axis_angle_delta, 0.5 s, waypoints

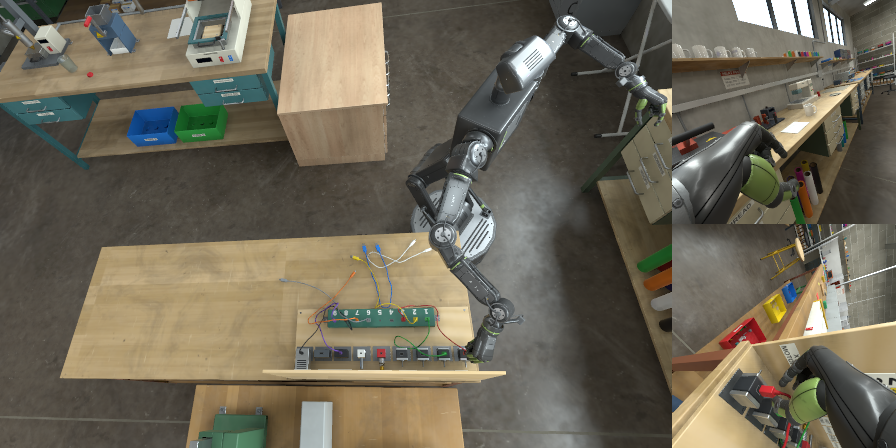R 398 -752 106, -39 -31 -87, 63 -78 0, 6, tips 15 32 124, 15 63 126, 6 44 74, -10 40 66, -21 39 60. L 499 383 229, 42 -46 -78, -88 0 -47, 20, tips 15 -22 124, 15 -71 126, 7 -43 74, -10 -40 66, -21 -39 60. Base. Camera 282 -1035 1492, -38 26 -89, 77 62 -15

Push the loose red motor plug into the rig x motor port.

right position: -0.1 0.1 0.0; gripper: 0.0; thumb: 0.0 0.7 0.0; index: 0.1 -0.7 0.0; middle: 0.0 0.0 0.0; ring: 0.0 0.0 0.0; little: 0.0 0.0 0.0
left rotation: -1.00 -0.03 0.05 0.1; gripper: 2.0; thumb: 0.0 -0.1 0.0; index: 0.0 0.0 0.0; middle: 0.0 0.0 -0.1; ring: 0.0 0.0 0.0; little: 0.0 0.0 0.0
base: 0.0 0.0 0.0
